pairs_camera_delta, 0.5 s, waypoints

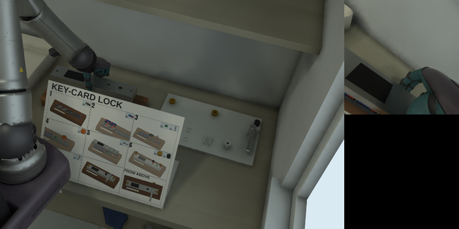R -272 -113 1463, -9 68 72, 28 -68 68, 49, tips 15 15 125, 23 78 125, 6 78 125, -10 42 56, -22 42 51. Base. Camera 1938, 9 -68 -73

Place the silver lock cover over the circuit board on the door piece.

position x=+1 y=+7 z=+7 rotation rx=+0.1 ry=+0.0 rz=+0.0 grip=-15 thumb thumb_x=+3 thumb_y=+36 thumb_z=-10 index index_x=-1 index_y=-18 index_z=-3 middle middle_x=+0 middle_y=-18 middle_z=-5 ring ring_x=+0 ring_y=+0 ring_z=+0 little little_x=+0 little_y=+0 little_z=+0 | base forward=+0 left=+0 turn_left=+0.0
